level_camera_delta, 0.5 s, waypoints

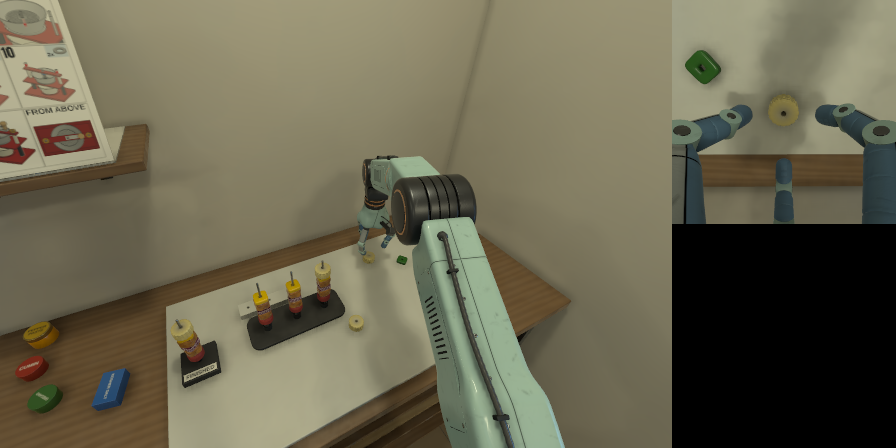R 109 608 683, -1 100 0, -100 -1 7, 67, tips 0 -42 146, 36 21 146, -36 21 146. Base. Camera 695, 0 61 79, 100 0 0

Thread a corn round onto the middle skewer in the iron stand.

R499547500500500500487t500508500i494496500m506497500 B500500500
